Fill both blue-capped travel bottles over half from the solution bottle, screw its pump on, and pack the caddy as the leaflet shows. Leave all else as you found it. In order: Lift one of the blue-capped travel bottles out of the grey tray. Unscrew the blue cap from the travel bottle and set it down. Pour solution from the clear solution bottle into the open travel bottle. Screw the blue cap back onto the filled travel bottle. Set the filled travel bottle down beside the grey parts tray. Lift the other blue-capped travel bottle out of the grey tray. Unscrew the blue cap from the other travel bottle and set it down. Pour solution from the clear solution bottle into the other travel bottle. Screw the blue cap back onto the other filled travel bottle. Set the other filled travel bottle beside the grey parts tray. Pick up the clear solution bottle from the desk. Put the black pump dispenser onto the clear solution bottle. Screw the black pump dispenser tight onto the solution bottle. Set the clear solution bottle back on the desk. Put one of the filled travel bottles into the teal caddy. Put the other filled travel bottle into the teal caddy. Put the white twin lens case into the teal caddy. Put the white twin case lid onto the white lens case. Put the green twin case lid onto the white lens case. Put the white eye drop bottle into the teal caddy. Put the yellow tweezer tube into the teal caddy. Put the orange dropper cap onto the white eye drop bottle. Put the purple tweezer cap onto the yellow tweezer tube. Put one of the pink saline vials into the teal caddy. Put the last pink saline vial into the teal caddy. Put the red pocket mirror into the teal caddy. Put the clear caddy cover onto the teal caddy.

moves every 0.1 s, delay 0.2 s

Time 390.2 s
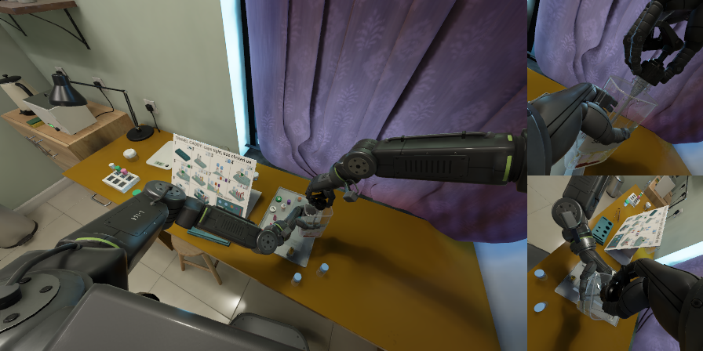C549 R543622326520596482427527563027t512520604i520560605m505559605r492534548l482534543e602537277 L544644325597524497496504400043t513485605i517429607m503430606r489431602l477430592e439597308 E514549

R500500500501567499500r499501499
R501499500502567499500
R502500499501567498500e481503515
R502499498501567498500e475498517
R501499498501566498500e470495518
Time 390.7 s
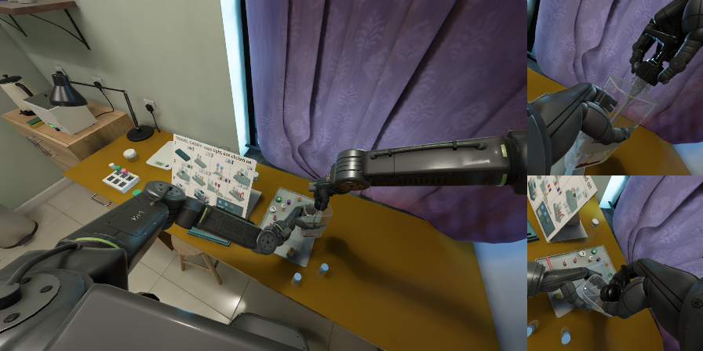C549 R543622326499596474506526596027t513520604i520560605m505559605r491535547l482535543e599536279 L544644325597524497496504400043t514485605i517429607m503430606r489431602l477430592e439597308 E514549

R501499498501566498500e466490517
R500500497500566498500e462486516
R500499497500563498500e466491514
R500499498500544498500
R500499498500523499500
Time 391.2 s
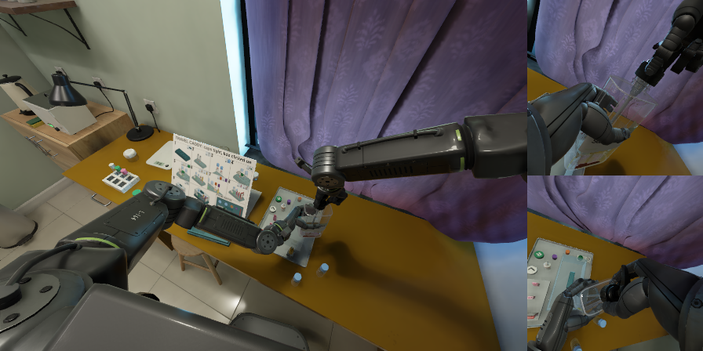C549 R543622326478597487585525545027t513520604i520560605m505559605r491535547l482535543e586533286 L544644325597524497496504400043t513485605i517429607m503430606r489431602l477430592e439597308 E514549

hold
hold
hold
hold
hold
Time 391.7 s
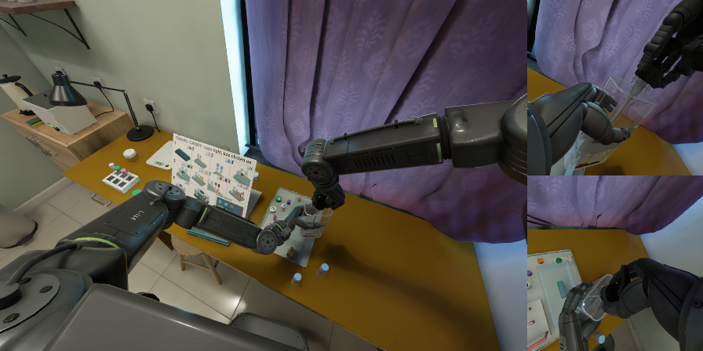C549 R543622326476597496597524509027t513520604i520560605m505559605r491535547l482535543e581532288 L544644325597524497496504400043t514485605i517429607m503430606r489431602l477430592e439597308 E514549

R500499499500499500500t501508498i500496499m500496499r500501500
R500499499500495500500t499500500i500499500m500499500r500500499
R500499499500477501500t500499500i500501500m500501500r500499500
R500499500500457501500t500499500i500502500m500502500r500499500e511494493
R499499500500442501500t500499500i500503500m500503500
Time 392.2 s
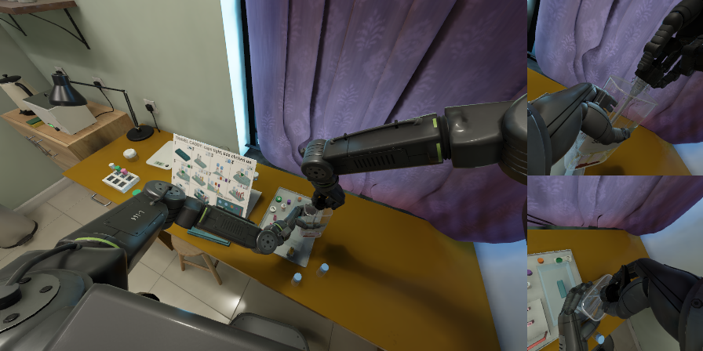C549 R543622326477597495597524511028t512519604i520560605m505560605r491535547l482535543e581532288 L544644325597524497496504400043t514485605i517429607m503430606r489431602l477430592e439597308 E514549

R499499500500436501500t500498500i500503500m500503500r500501500e526502487
R498499500500434501500t500495500i500505500m500505500r500500502l500500502e535514485
R498499500499434501500r500500504l500499503
R498499500500434501500i500503500l501498503
R498500499500434502500l500499504
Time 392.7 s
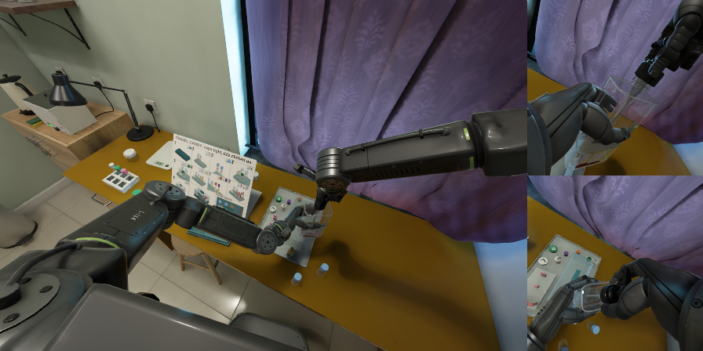C549 R543622326486597478558525577036t513515604i520564605m505564605r492535548l482535543e590532284 L544644325597524497496504400043t514485605i517429607m503430606r489431602l477430592e439597308 E514549

R497499499500434502500r500500502e524516486
R498499499500434502500i500501500l500500503
R498499498500434502500r500500502
R499499498500434502500
R498499498499434502500r500500502
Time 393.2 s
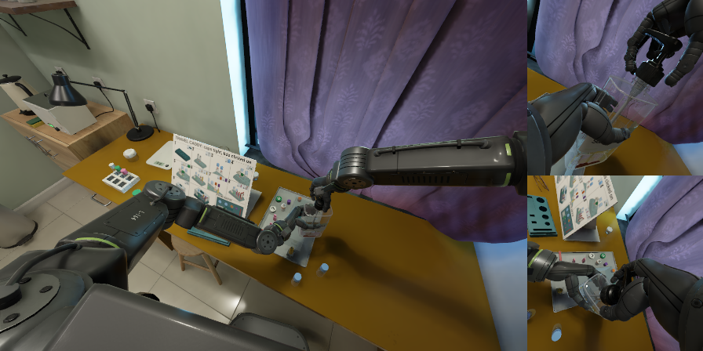C549 R543621326511596475465527590042t513512604i520567605m505567605r492534552l482533549e601537278 L544644325597524497496504400043t513485605i517429607m503430606r489431602l477430592e439597308 E514549

R499499498499434502500
R498499497499433502500
R499500497499433502500e489524512
R499500497499433502500e482513515
R500500497500433502500e477504518
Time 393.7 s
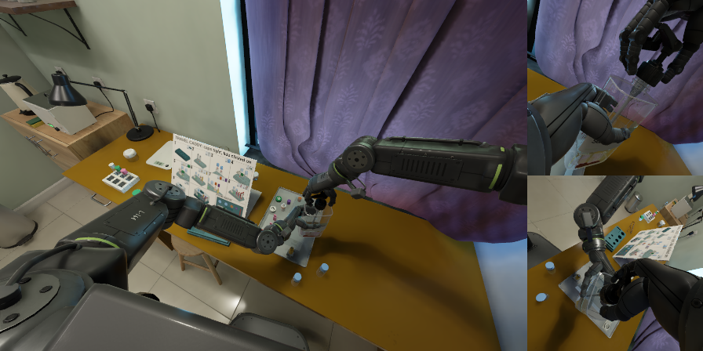C549 R543621326526596494405527517042t513512604i520568605m505567605r492534555l482533550e603547278 L544644325597525497496504400043t514485605i517429607m503430606r489431602l477430592e438597308 E514549

R500499497500433501500e471491520
R500498498500433501500e465477521
R501499498500434500500e461473521
R501499498499438500500e464475516
R501499498499456499500
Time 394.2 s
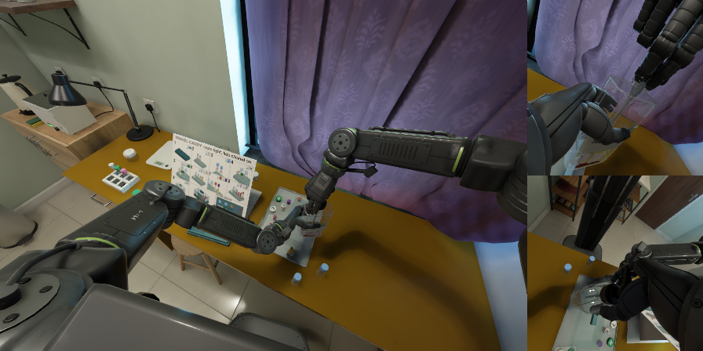C549 R543621326517597517436524427042t513512604i520568605m505567605r492534555l482533550e593547285 L544644325597524497496504400043t514485605i517429607m503430606r489431602l477430592e438597308 E514549

hold
hold
R502499499
R501499499501500500500
hold
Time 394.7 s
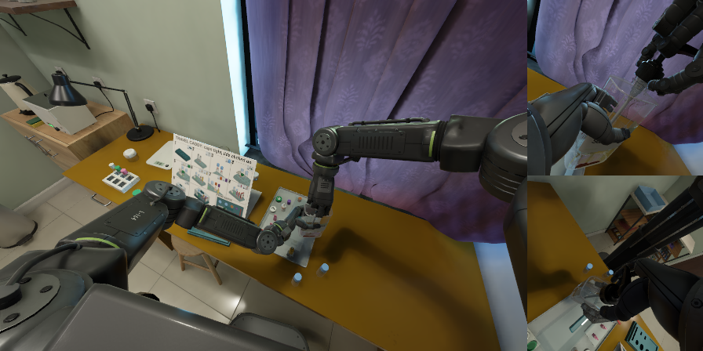C549 R543622326504597523487523404042t513512604i520568605m505567605r492534555l482533550e585541289 L544644325597524497496504400043t514485605i517429607m503430606r489431602l477430592e439597308 E514549

hold
hold
hold
hold
hold
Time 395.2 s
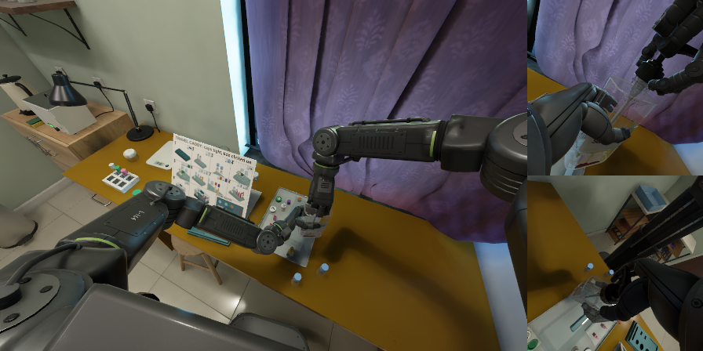C549 R543621326504597523487524404042t513512604i520568605m505567605r492534555l482533550e585541289 L544644325597524497496504400043t514485605i517429607m503430606r489431602l477430592e439597308 E514549

hold
hold
hold
hold
hold
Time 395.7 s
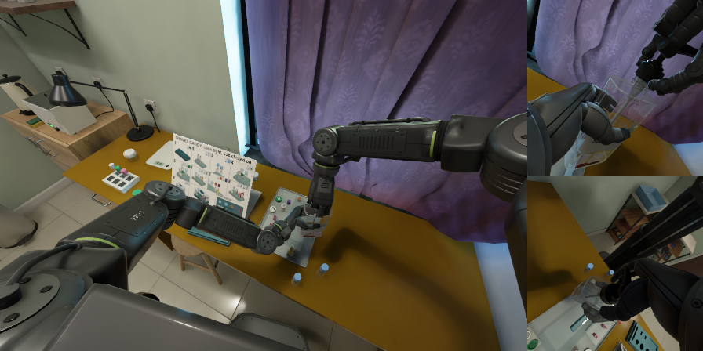C549 R543622326504597523487524404042t513512604i520568605m505567605r492534555l482533550e585541289 L544644325597524497496504400043t514485605i517429607m503430606r489431602l477430592e439597308 E514549

hold
hold
hold
R500500498500501500500t500505500i500495500m500495500
R500500498500502500500t500511500i500489500m500489500e498497500
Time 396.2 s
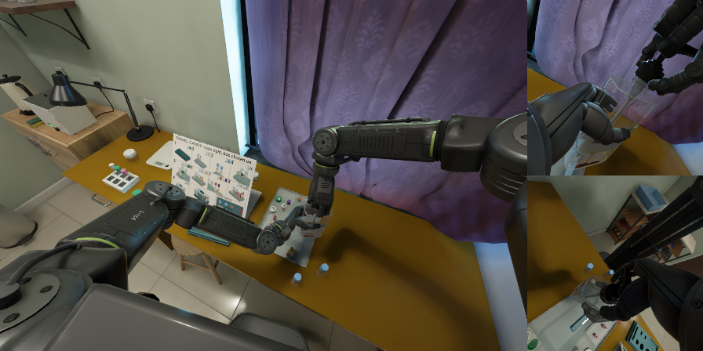C549 R543622326504597523487524404042t513512604i520568605m505567605r492534555l482533550e585541289 L544644325597524497496504400043t514485605i517429607m503430606r489431602l477430592e439597308 E514549

R500500498500503500500t500511500i500488500m500489500e498497500
R500499498500505500500t500504500i500496500m500495500e499498500
R499499499500511500500t500503499i499500500m500498499
R499499499500520500500t501510497i499498499m500495497r500500499l500500499
R499499500500536500500t502516496i499494499m500492497r500500498l501500498
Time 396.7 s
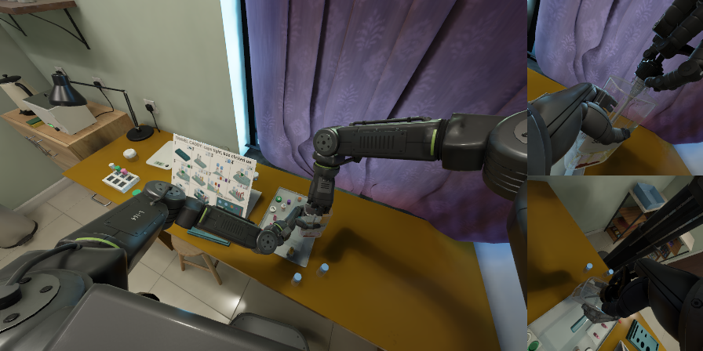C549 R543622326505597523482524404029t512518605i520560605m505559606r492534555l482533550e585540289 L544644325597524497496504400043t514485605i517429607m503430606r489431602l477430592e439597308 E514549

R499499500501551500500t502516496i499492498m499491497
R499500500501561500500t502516496m499490497r500500498l501500498
R499500500501564500500i499492498r500500498l500500498e527505485
R499499500501565500500r500500498
R499499500501565500500r500500498l500500498
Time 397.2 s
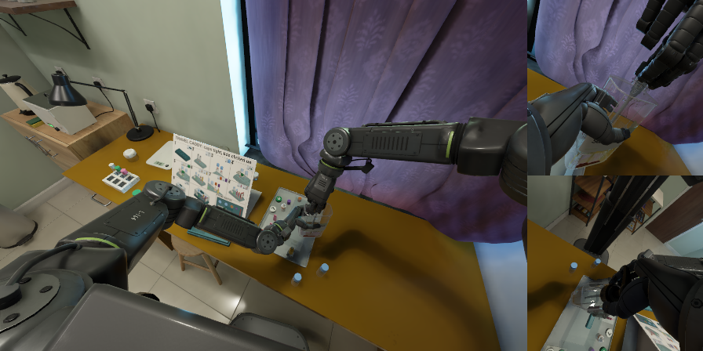C549 R543622326518597517434524429027t512520604i520560605m505559605r492534553l483533548e590541286 L544644325597524497496504400043t514485605i517429607m503430606r489431602l477430592e439597308 E514549

R500499501501565500500e518491485
R500499501501564500500r500500498l500501498e518496485
R500499500501564500500e516500487
R500499500501564500500e514503489
R500499500502565500500r500501498l500501499e505498495
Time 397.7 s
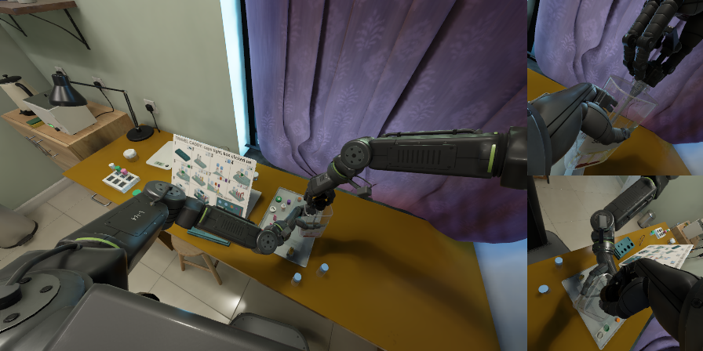C549 R543622326525597495405526516027t512520604i520559605m505559605r492534550l482533545e599539279 L544644325597524497496504400043t514485605i517429607m503430606r489431602l477430592e439597308 E514549

R500499500502565500500
R500499500502565500500
R500499500502561500500
R500499500501543499500
R500499500501522499500r500501499
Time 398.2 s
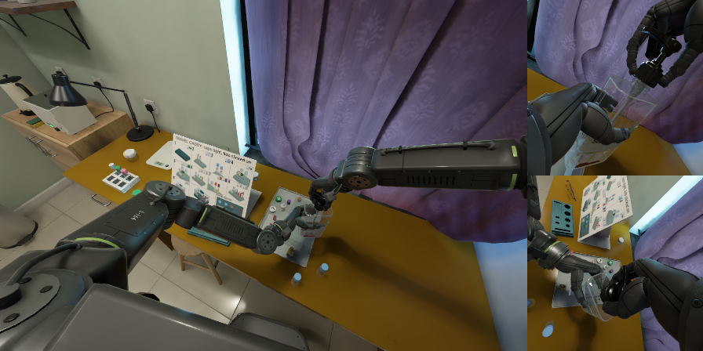C549 R543622326507597476470525592027t512520604i520559605m505559605r492535547l482535543e601537277 L544644325597524497496505400043t514486605i517429607m503430606r489431602l477430592e438597308 E514549

hold
hold
hold
hold
R499499498500501500500
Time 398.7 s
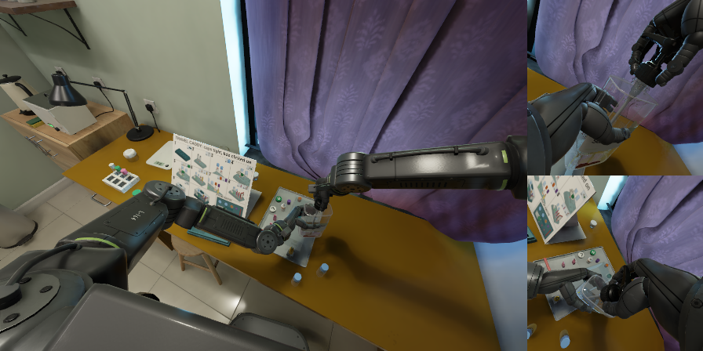C549 R543622326501597476497524597026t512520604i520559605m505559605r492536547l482535543e600538278 L544644325597524497496504400043t514485605i517429607m503430606r489431602l477430592e438597308 E514549

R500499498500507500500t503524492i499488497m500488495r499500500
R500499498500514500500t504528490i498486497m500486495e496498503
R500499499500519500500t504529489i498486496m500485494
R500499499500520500500i498486496
R500499499500521500500
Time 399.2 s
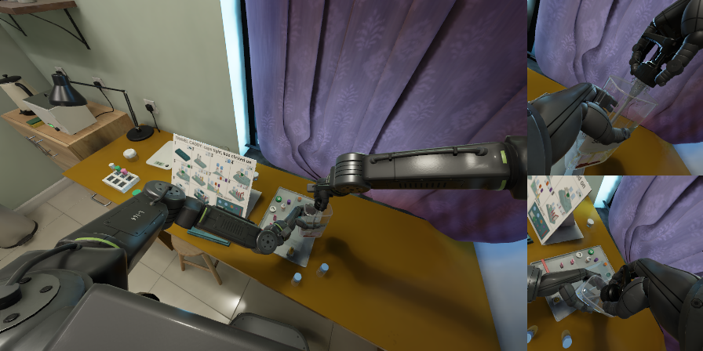C549 R543622326498597476507524597026t512520604i520559605m505559605r491536547l482535543e599537279 L544644325597524497496504400043t514486605i517429607m503431606r489431602l477430592e438597308 E514549

R501499498500520499500
R500499498500514499500
R500499498t509528489m499483494
hold
R500499498499501500500t511528490
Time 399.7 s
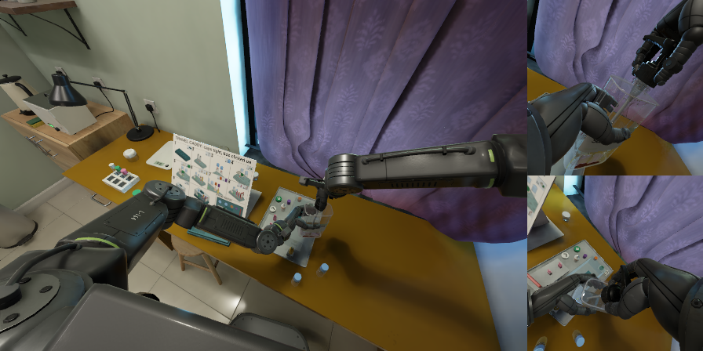C549 R543622326493597478532523592025t508521604i521558605m506560605r491536547l482535543e598538280 L544644325597525497495504400043t514486605i517429607m503431606r489431602l477430592e439597308 E514549

hold
R500499499t512528490i497486496
hold
hold
R500499498500507500500t512529489
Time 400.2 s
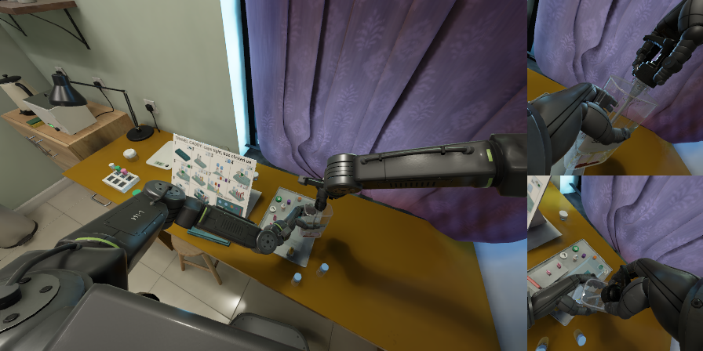C549 R543622326492597478533524591025t509521604i521558605m505559605r491536547l482535543e597538281 L544644325597525496495504400043t514486605i517429607m503431606r489431602l477430592e438597308 E514549

R500499498500511500500
R500499498500511500500e494499504
hold
hold
hold
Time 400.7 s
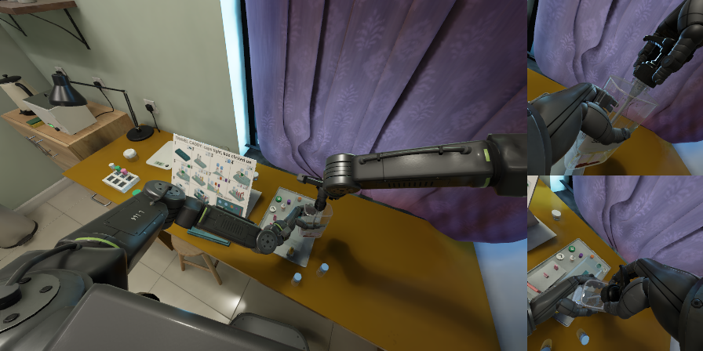C549 R543622326490597479541523588026t510520604i520558605m506559605r491536547l482535543e597538281 L544644325597524496495504400043t514486605i517429607m503431606r489431602l477430592e438597308 E514549

Rt513530489
hold
Rt512527490i497487496m499485495
Rt506513497i499494499m499493498
Rt500499500i501500500m499500500
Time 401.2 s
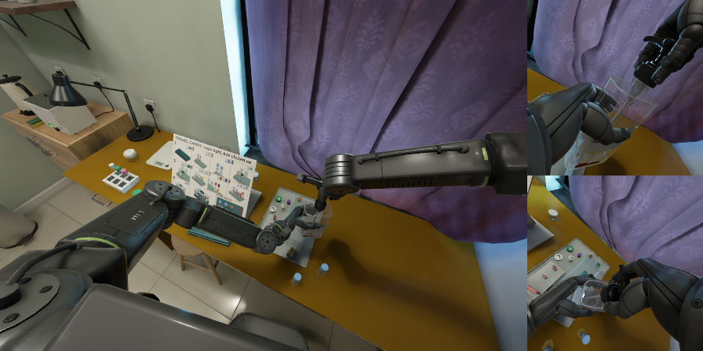C549 R543622326490597479542523588026t510520604i520558605m506559605r491536547l482535543e596538281 L544644325597524496495504400043t514486605i517429607m503431606r489431602l477430592e438597308 E514549

Ri500501500m500501500
Rt501499500i500502500m500501500
Rt501498500i499502500m501502500
Rt501496500i500504500m500504500
Rt502490500i500509500m500509500r500500503l500500501
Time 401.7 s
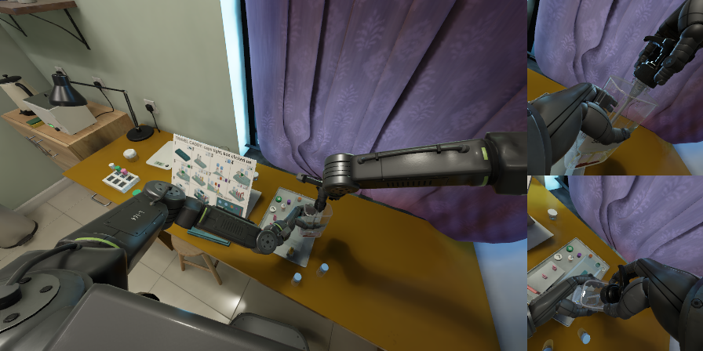C549 R543622326490597479543523587031t509518604i521561605m505562606r491536547l482535543e596538281 L544644325597524497496504400043t513486605i517429607m503431606r489431602l477430592e439597308 E514549

Rt502487500i500513500m500513500r500499503l501498505
Rt502488500i499512500m500512499r500498506
Rm500506499r500500504l500500502
Rr500500503l500500501
Rl500500501
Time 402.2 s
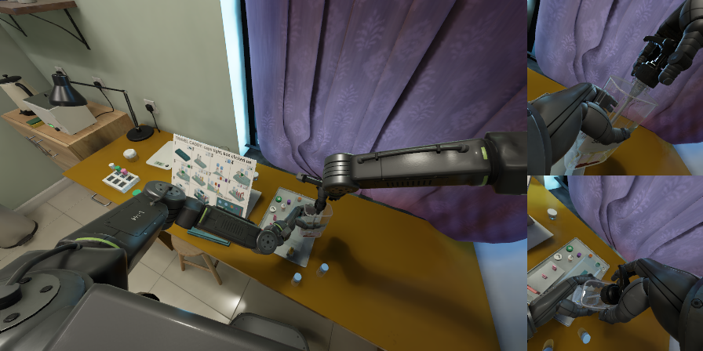C549 R543622326490597479543524587056t512505605i520574606m506575606r491534551l482533547e596538281 L544644325597524497496504400043t513486605i517429607m503431606r489431602l477430592e439597308 E514549

Rr500500502l501499502
Rl500500501
Rr500500501l500500501
Rr500499501
R499490499
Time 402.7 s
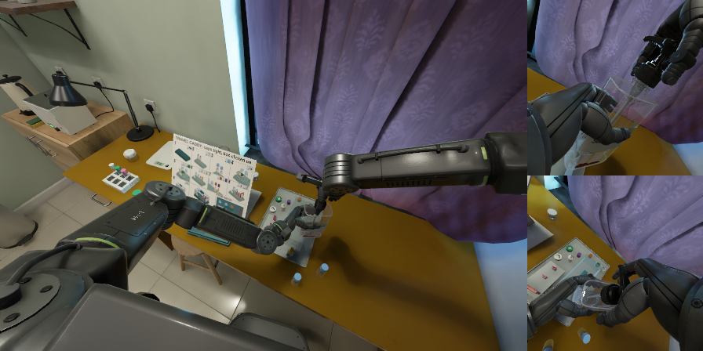C549 R543622326490597479543524587062t512502604i520577605m506576605r491535555l482533549e596538281 L544644325597524497496504400043t513486605i517429607m503431606r489431602l477430592e439597308 E514549

R499478499
R499467499
R499463499
R499463499e500480492
R499465499
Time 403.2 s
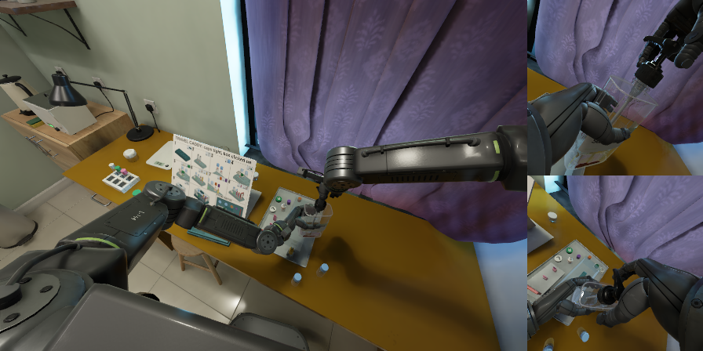C549 R543616326490597479543523587062t512502604i520577605m506576605r491534556l482533550e597535280 L544644325597524497496504400043t513486605i517429607m503431606r489431602l477430592e439597308 E514549

R499474499
hold
hold
hold
hold
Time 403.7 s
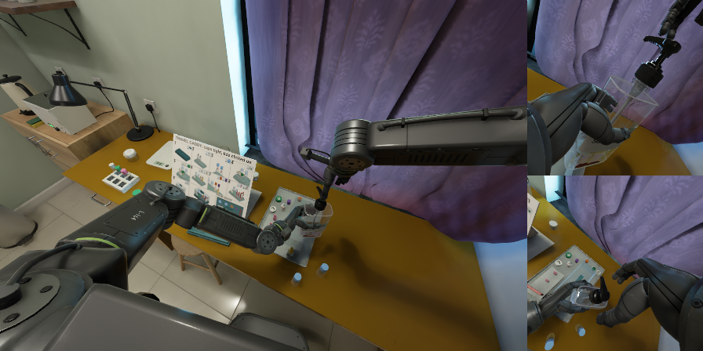C549 R543603326490597479543523587062t512502604i520577605m506576605r491534556l482533550e598528277 L544644325597524497496504400043t513486605i517429607m503431606r489431602l477430592e439597308 E514549

hold
hold
hold
hold
hold
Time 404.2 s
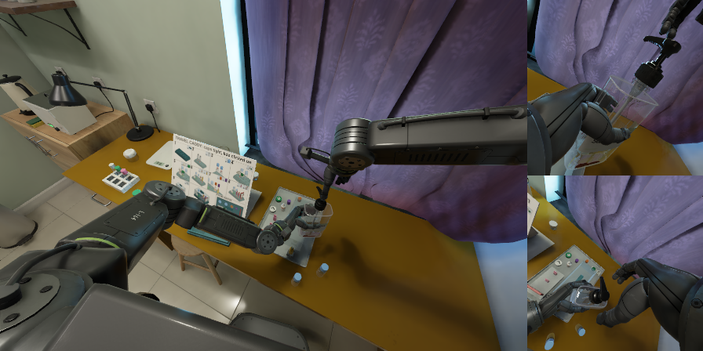C549 R543603326490597479543524587062t512502604i520577605m506576605r491534556l482533550e598528277 L544644325597524497496504400043t513486605i517429607m503431606r489431602l477430592e439597308 E514549

hold
hold
hold
hold
hold
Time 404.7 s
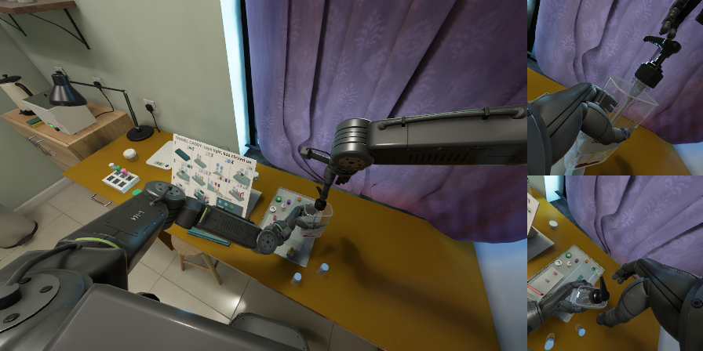C549 R543603326490597479543524587062t512502604i520577605m506576605r491534556l482533550e598528277 L544644325597524497496504400043t513486605i517429607m503431606r489431602l477430592e439597308 E514549

hold
hold
hold
hold
R511499493501495499500 L490490501500499500500
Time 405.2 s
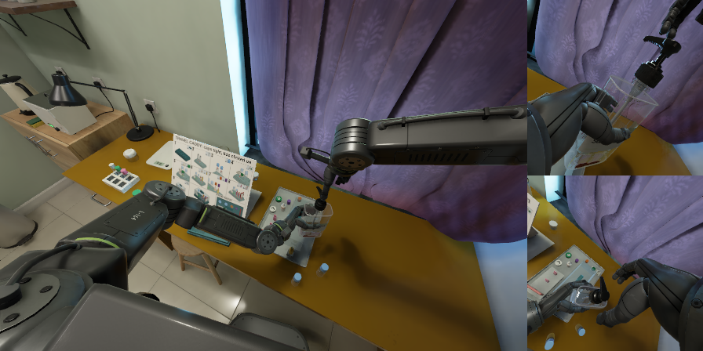C549 R543603326490597479543524587062t512502604i520577605m506576605r491534556l482533550e598528277 L544644325597524497496504400043t513486605i517429607m503431606r489431602l477430592e439597308 E514549

R524499486503490499500 L480480504500497500500
R540499478505485499500 L470470506500496500500e470479505
R550499472506481498500 L466465506501495500500e466475504
R557499469507478498500 L464462507501495499500e463473502
R559499467507476499500e552528423 L462460508500494499500e462473499
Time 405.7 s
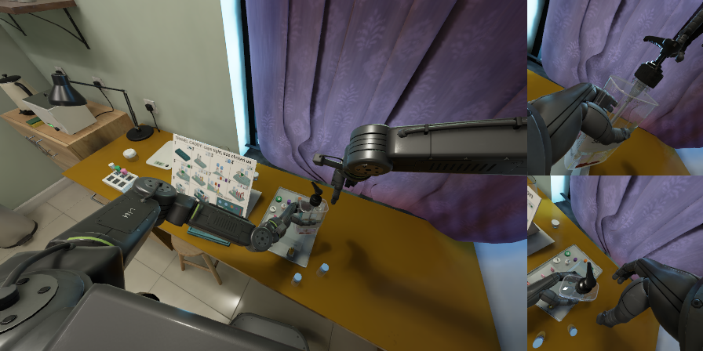C549 R550603322493598481534520592062t512502604i520577605m506576605r491534556l482533550e606528270 L539639326597525500499504400043t513486605i517429607m503431606r489431602l477430592e433594309 E514549

R560500466508476499500e548542411 L461460509500494499500
R560500466508476499500e536548407 L461460509500494499500
R559500468507478499500 L461460509501495500500
R555500471507479500500 L461460508501495500500
R545500476506483500500 L461461509501494499500
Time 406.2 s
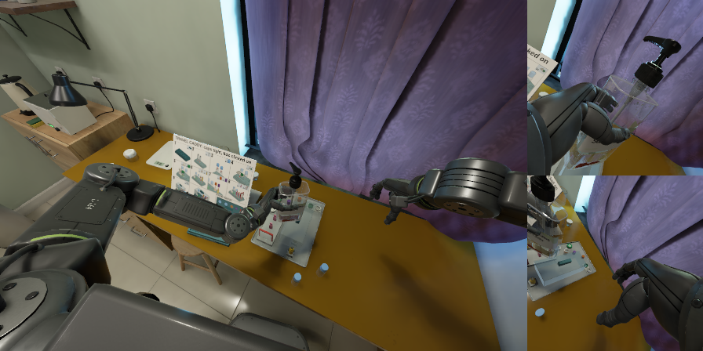C549 R576603309499600491500509600062t512502604i520577605m506576605r491534556l482533550e627541235 L522622331597525509508504400043t513486605i517429607m503431606r489431602l477430592e415581308 E514549

R534500481504487500500 L462463509501494499500
R519499489502492499500 L467467508500495499500
R508499495 L473474506500496499500
L484483503
L492492501
